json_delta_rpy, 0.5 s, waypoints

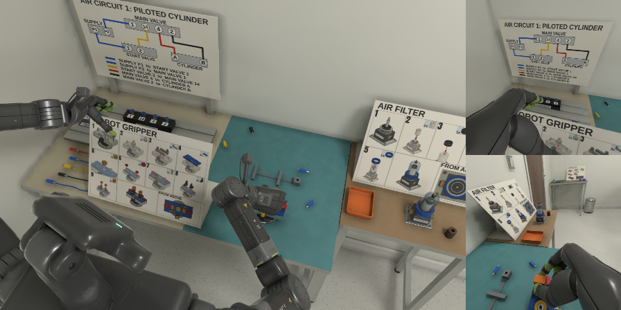R 542 -208 142, 65 -4 -76, -7 -100 -1, 3, tips 15 33 124, 16 58 126, 7 44 65, -10 42 57, -22 41 52. L 532 304 323, 29 -51 -81, -86 -50 0, 96, tips 15 12 123, 21 -106 124, 4 -106 125, -13 -107 122, -28 -104 102. Base. Camera -153 -277 1159, 61 18 -77, 29 -96 0

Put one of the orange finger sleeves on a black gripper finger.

{"right": {"position": {"x": 0.2, "y": -0.4, "z": -10.0}, "rotation": {"roll": -0.2, "pitch": -0.4, "yaw": 0.5}, "grip": 0.00, "thumb": {"thumb_x": 0.3, "thumb_y": 8.0, "thumb_z": -2.0}, "index": {"index_x": 1.1, "index_y": -7.3, "index_z": -3.3}, "middle": {"middle_x": -0.1, "middle_y": -0.2, "middle_z": 0.2}, "ring": {"ring_x": -0.2, "ring_y": 0.2, "ring_z": -0.1}, "little": {"little_x": 0.7, "little_y": -0.8, "little_z": 0.5}}, "left": {"position": {"x": -0.1, "y": 0.1, "z": 0.0}, "rotation": {"roll": -0.3, "pitch": -0.2, "yaw": 0.0}}, "base": {"forward": 0.3, "left": -0.1, "turn_left": 0.0}}
